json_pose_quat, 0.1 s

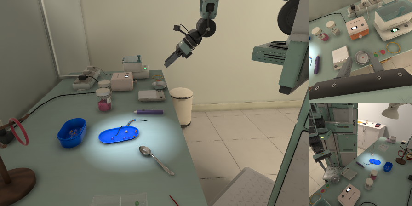R 644 66 785, 52 49 -70, 68 -73 0, 50. Camera 0 709 1016, 68 -59 -44, -66 -75 -1
{"arm": {"position": [0.644, 0.066, 0.785], "rotation": [0.144, -0.856, -0.338, -0.363], "gripper": 0.050}}

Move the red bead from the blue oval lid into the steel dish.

{"done": true}
